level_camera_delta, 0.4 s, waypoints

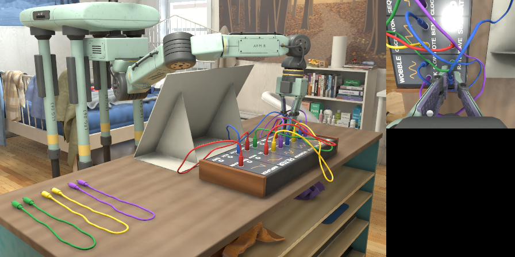R 301 283 1186, -6 99 -8, -76 0 65, 10. Base. Camera 368, 0 24 97, 100 0 0

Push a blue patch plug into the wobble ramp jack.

R500512501501500500495
